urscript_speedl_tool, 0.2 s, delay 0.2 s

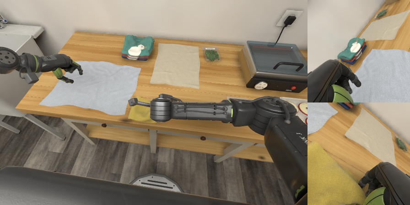R 38 569 329, 1 100 1, 27 -1 96, 19, tips 15 22 124, 16 68 125, 7 43 72, -9 40 64, -21 40 58. L -334 452 431, 15 98 16, -65 22 -73, 21, tips 15 -22 124, 15 -72 125, 6 -43 74, -10 -40 66, -21 -39 59. Base. Head 8 56. Camera 1428, 0 83 55, 100 0 0

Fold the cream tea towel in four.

speedl(in_tool([-0.002, -0.002, -0.095, 0.00, 0.00, 0.00]), a=5) # right
rq_move(181) # right
set_thumb([0.000, -0.047, 0.000]) # right
set_index([-0.005, 0.062, 0.000]) # right
set_middle([0.000, -0.001, 0.012]) # right
set_ring([0.000, 0.001, 0.010]) # right
set_little([-0.001, 0.000, 0.010]) # right
speedl(in_tool([0.000, 0.000, 0.000, 0.00, 0.00, 0.00]), a=5) # left
rq_move(199) # left
set_thumb([0.000, 0.000, 0.000]) # left
set_index([0.000, 0.000, 0.000]) # left
set_middle([0.000, 0.000, 0.000]) # left
set_ring([0.000, 0.000, 0.000]) # left
set_little([0.000, 0.000, 0.000]) # left
set_base([0.000, 0.000, 0.00])
set_head([0.00, 0.00])
